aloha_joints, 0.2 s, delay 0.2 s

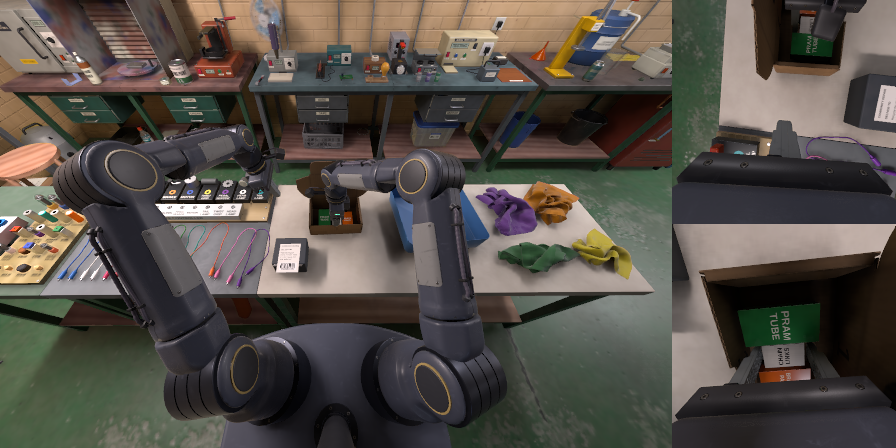R joints -18 63 6 71 -30 57 -53, 550 0 17, 0 0 -100, 100 5 0, 63. L joints 8 41 9 75 -13 61 -84, 581 205 130, 7 -26 -96, -100 -4 -7, 0. Torso joints 373. Base. Head 0 54. Camera 47 1 690, 59 0 -81, 0 -100 0
[0.131, 0.713, 0.158, 1.301, -0.222, 1.065, -1.464, 0.00, -0.311, 1.103, 0.112, 1.244, -0.517, 0.999, -0.922, 0.58, 0.373, 0.000, 0.000, 0.000, 0.001, 0.943]

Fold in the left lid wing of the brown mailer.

[0.131, 0.713, 0.158, 1.301, -0.221, 1.065, -1.464, 0.00, -0.311, 1.103, 0.112, 1.243, -0.517, 1.000, -0.923, 0.63, 0.373, 0.000, 0.000, 0.000, -0.001, 0.943]
